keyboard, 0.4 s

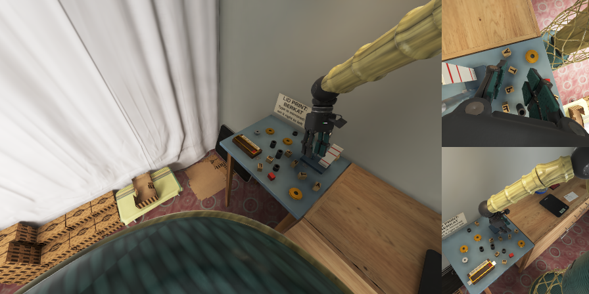R 367 441 384, 4 90 -44, -100 0 -8, 42. Camera 598, 0 74 68, 100 0 0

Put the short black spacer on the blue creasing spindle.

> a44 f28 w7 k8 q14 l2
